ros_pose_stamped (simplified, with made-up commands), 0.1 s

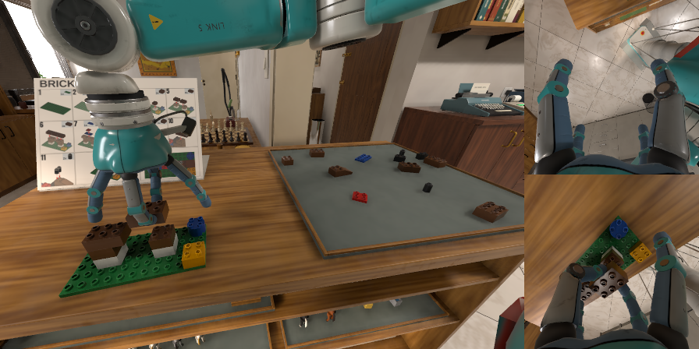R 430 -50 923, 0 1 -100, -93 36 0, 25, tips 0 -18 122, 76 0 122, 0 20 122, -75 0 122. L 305 327 1307, -1 0 -100, 0 -100 0, 126, tips 0 73 123, 73 0 123, 0 -73 123, -73 0 123. Base. Head -35 28. Camera 151 -53 1099, 72 -51 -46, -58 -82 0
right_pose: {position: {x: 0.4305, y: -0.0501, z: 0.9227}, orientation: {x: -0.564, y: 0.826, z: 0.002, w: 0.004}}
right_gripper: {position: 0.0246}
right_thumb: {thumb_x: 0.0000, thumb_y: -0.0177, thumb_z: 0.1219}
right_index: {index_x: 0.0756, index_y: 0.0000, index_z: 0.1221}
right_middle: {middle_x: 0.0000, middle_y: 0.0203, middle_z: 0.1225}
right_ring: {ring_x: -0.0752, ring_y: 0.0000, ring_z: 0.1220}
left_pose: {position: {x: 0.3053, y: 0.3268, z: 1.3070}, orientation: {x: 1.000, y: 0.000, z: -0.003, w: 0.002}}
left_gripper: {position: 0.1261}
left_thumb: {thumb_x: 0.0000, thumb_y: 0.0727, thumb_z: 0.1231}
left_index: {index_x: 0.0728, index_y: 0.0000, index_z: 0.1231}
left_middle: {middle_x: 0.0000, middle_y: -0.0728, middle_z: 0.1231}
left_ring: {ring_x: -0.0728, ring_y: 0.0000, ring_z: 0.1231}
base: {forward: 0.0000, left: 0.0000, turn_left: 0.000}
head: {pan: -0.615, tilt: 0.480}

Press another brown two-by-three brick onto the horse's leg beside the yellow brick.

right_pose: {position: {x: 0.4299, y: -0.0503, z: 0.9153}, orientation: {x: -0.564, y: 0.826, z: 0.003, w: 0.006}}
right_gripper: {position: 0.0100}
right_thumb: {thumb_x: 0.0000, thumb_y: 0.0093, thumb_z: 0.1028}
right_index: {index_x: 0.0753, index_y: 0.0000, index_z: 0.1223}
right_middle: {middle_x: 0.0000, middle_y: -0.0197, middle_z: 0.0895}
right_ring: {ring_x: -0.0751, ring_y: 0.0000, ring_z: 0.1221}
left_pose: {position: {x: 0.3049, y: 0.3266, z: 1.3071}, orientation: {x: 1.000, y: 0.000, z: -0.003, w: 0.002}}
base: {forward: 0.0001, left: 0.0000, turn_left: 0.000}
head: {pan: -0.614, tilt: 0.481}
